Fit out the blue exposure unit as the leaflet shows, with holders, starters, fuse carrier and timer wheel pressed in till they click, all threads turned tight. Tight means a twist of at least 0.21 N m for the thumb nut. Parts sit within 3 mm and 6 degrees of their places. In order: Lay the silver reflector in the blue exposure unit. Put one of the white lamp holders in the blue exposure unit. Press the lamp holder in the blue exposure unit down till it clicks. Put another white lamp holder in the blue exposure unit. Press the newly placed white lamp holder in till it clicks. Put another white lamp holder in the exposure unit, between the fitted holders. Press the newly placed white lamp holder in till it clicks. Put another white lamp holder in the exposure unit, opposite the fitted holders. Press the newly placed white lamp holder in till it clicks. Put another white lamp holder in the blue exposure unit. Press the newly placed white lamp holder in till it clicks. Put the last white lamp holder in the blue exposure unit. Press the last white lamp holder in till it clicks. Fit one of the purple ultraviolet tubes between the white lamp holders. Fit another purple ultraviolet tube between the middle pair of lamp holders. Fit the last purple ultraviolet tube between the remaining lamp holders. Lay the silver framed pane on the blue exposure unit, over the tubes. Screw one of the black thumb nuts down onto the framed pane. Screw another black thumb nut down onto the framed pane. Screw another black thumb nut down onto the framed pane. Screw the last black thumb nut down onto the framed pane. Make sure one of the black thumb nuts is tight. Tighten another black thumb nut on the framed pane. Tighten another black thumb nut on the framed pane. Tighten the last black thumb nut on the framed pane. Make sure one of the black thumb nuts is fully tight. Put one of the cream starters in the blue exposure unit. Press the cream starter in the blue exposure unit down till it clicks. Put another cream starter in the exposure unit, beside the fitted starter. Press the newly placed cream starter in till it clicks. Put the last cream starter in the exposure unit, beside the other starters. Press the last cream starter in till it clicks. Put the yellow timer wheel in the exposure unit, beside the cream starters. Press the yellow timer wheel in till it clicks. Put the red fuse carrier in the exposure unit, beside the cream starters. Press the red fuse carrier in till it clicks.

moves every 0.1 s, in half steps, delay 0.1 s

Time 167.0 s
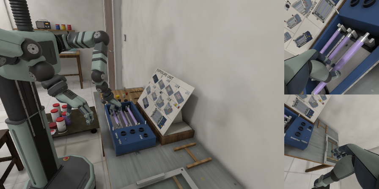C524 R445577366501600501599499484081t513492604i518587605m503587605r489587602e377496327 L462625446483598494408482465005t513474605i513451605m506462553r492464547e442516472

hold
hold
hold
L499504502500502500500
L499508502
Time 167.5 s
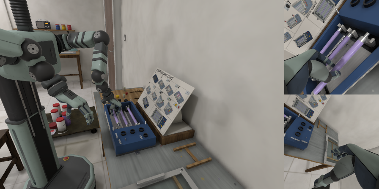C524 R445577366501600501599499483081t513492604i518587605m503587605r489587602e377496327 L462625447483598494408482465005t513474605i513451605m506462553r492464547e442515473

L497514503498502500500
L499518502
L499518502
L497518503
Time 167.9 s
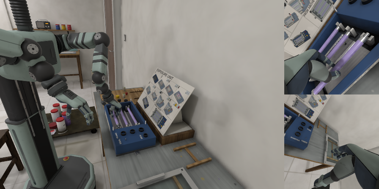C524 R445577366501600501599499483081t513492604i518587605m503587605r489587602e377496327 L463628447483598494408482466005t513474605i513451605m506462553r492464547e442518473

L499514502
L499510502
hold
L498500500
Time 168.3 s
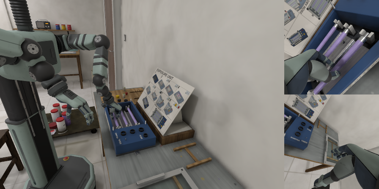C524 R445577366501600501599499484081t513492604i518587605m503587605r489587602e377496327 L462632447483598494408482466005t513474605i513451605m506462553r492464547e442521472

Li502512496
L499500502
hold
hold
L499498502t501493498i501507498e502502508
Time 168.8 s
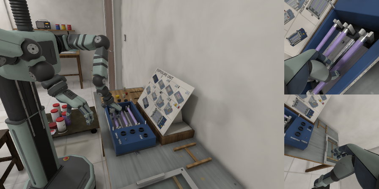C524 R445577366502600501599499484081t513492604i518587605m503587605r489587602e377496327 L462632447483598494408482466005t513473605i513450606m506462553r492464547e442521472

L499496502t500501500i500501500
Li500499500
hold
Lt500501500i500499500
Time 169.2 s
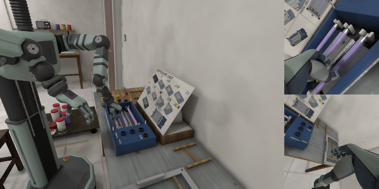C524 R445577366501600501599499484081t513492604i518587605m503587605r489587602e377496327 L462632447483598494408482466008t513475605i513449606m506462553r492464547e442521473

hold
Lt500505499i499495499
L499496502t500507500i499490499m500499503r500501504
L499484502t500508500i500490499m500501506
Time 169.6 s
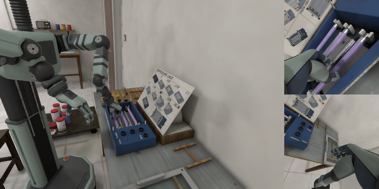C524 R445577366501600501599499483081t513492604i518587605m503587605r489587602e377496327 L462632447483598494408482466011t513478604i513446606m506462553r492464547e442521473

L499468502t500504500i500494500m500502507r500500505
L499448502m499502506r500501505
L499432502
L499414502m500500502r500501503
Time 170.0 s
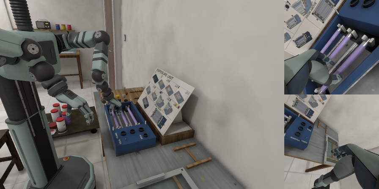C524 R445577366501600501599499484081t513492604i518587605m503587605r489587602e377496327 L463623447483598493408482466019t513483604i512438605m505464560r492465553e442515474

L499410502
L497442503m500500501
hold
hold
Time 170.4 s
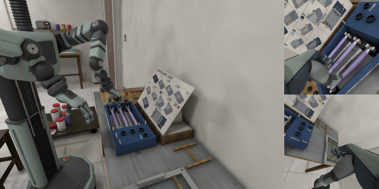C524 R444577366502600501599499484081t513492604i518587605m503587605r489587602e377496327 L462608447483598493408482466019t513483604i512438605m505464562r492466555e440502477

hold
hold
L499498502
B502496501
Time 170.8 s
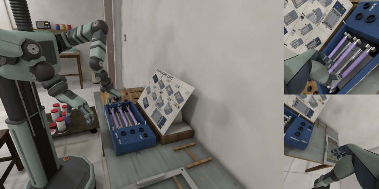C524 R445578366501600501599499484081t513492604i518587605m503587605r489587602e377496327 L462609447483598493408482466019t513483604i513438605m505464562r492466555e440502477

B505489504
B508481508
B512474510
B515467513
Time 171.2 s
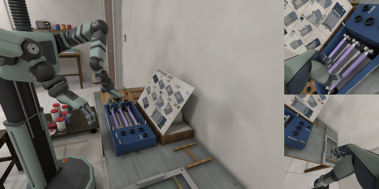C524 R447577362502600500599498485081t513492604i518587605m503587605r489587602e380496323 L464609443483598493408482465019t513483604i513438605m505464562r492466555e440502474

B518460515
B521455517
B523450519
B525446521
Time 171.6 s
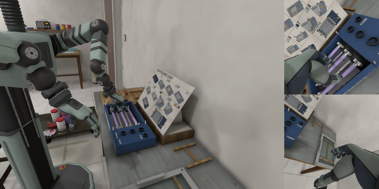C524 R457577347501600501599499490081t513492604i518587605m503587605r489587602e391496306 L469609429484598492410482460019t513483604i513438605m505464562r492466555e444502460

B527443523
B527442523
B528440523
B528440523
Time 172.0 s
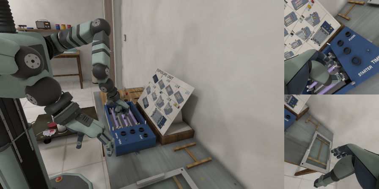C524 R471577328501600501600499497081t513492604i518587605m503587605r489587602e407496284 L478609410484598491413482454019t513483604i513438605m505464562r492466555e450502441

B527441523
B526444522
B524448521
B522452519
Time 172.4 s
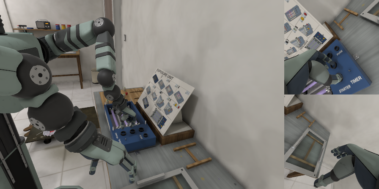C524 R487578309501600501600499504081t513492604i518587605m503587605r489587602e427496261 L488609392485598490416482448019t513483604i513438605m505464562r492466555e458502420

B520456517
B518461515
B515468512
B511475510
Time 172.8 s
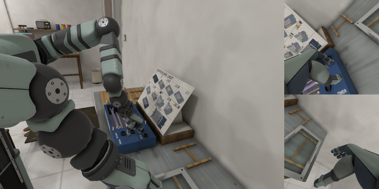C524 R499578297501600501600499509081t513492604i518587605m503587605r489587602e442496245 L496609380485598489419482444019t513483604i513438605m505464562r492466555e465502406

B508483507
B504490504
hold
hold
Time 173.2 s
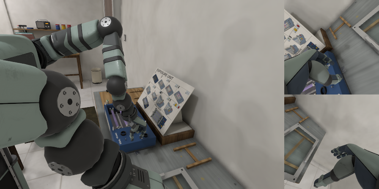C524 R504578293501600501599499511081t513492604i518587605m503587605r489587602e449495238 L499609375485598489420482442019t513483604i513438605m505464562r492466555e468502400

hold
hold
hold
R504512501500510500500t500505501i500498501m500497500r500498500 L506504492501514498500t500501500i500499500
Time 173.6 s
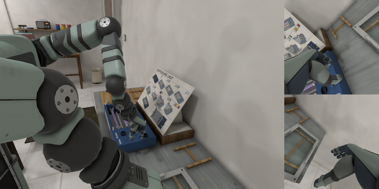C524 R503577293501600501599499511081t513492604i518587605m503587605r489587602e449496238 L498609376485598489420482442019t513483604i513438605m505464562r492466555e468502399

R510524506500520500500t500509501i500494500m500494500r500494500 L511508487501530498500
R512528509500526500500t500511500i500491500m500491500r500491500 L513510485501536498500
R512530509500526500500t499511500i500491500m500489500r500490500 L513510485501536496500
R512530507500524498500t499510500i500491500m500489500r500489500 L511510485501534496500
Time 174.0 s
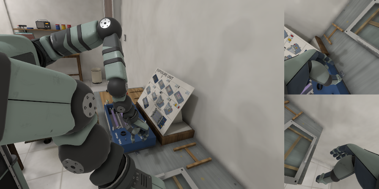C524 R506583294501600501600499496065t513501605i518579606m503580605r489580602e456494244 L501611373485599494410484460021t513484604i513437605m505464562r492466555e469502398

R512530506500524498500t499510500i500490500m500489500r500489500 L512508483501534496500
R512528506500526500500t500506500i500490500m500489500r500489500 L512508483501534496500
R512528507500526500500t500504500i500491500m500495500r500495500 L512508483499534496500
R512528507498524500500t500503500i500496500m500495500r500495500 L513510485499534496500
